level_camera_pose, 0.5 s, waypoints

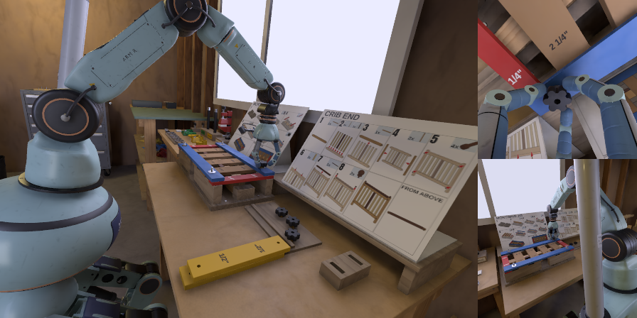R 109 231 770, 0 100 0, 66 0 75, 39, tips 0 -26 146, 27 1 144, -16 25 145. Base. Camera 340, 2 28 96, 100 -8 0
R527558443500600500566500575039t500500500i500500500m500500500 B500500500

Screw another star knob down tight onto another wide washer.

R529550435500600500566500575037t500501500i499505501m497496501
